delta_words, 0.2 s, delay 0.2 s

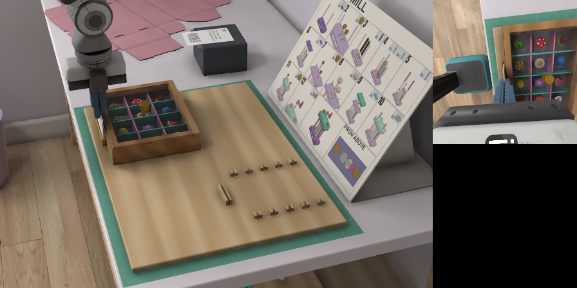R -242 720 1196, -4 99 9, 96 1 29, 1. Base. Camera 795, -1 56 83, 100 1 0

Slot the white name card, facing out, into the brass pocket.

R left 1 down 7 away 5 tipnear 5 tipright 2 close 1 B500500500
